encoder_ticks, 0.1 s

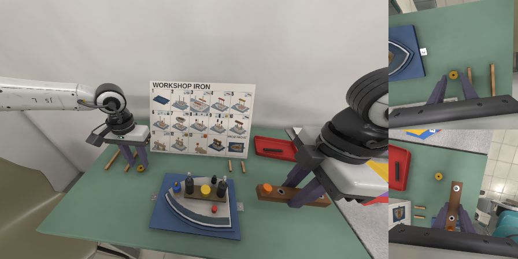R joints 109 57 -91 130 -73 94 -17, 330 -210 116, 0 0 -100, -100 -1 0, 29. L joints 120 51 -124 112 -76 74 54, 422 250 44, -1 0 -100, -1 100 0, 40. Torso joints 263. Base. Camera 155 10 444, 77 9 -63, 12 -99 0
3283,2698,1009,3526,1215,3122,1851,29,3411,2626,632,3323,1181,2891,2665,40,263,0,0,2048

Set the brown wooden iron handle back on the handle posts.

3314,2668,1041,3494,1267,3155,1861,0,3411,2627,632,3323,1181,2890,2665,40,263,0,0,2048
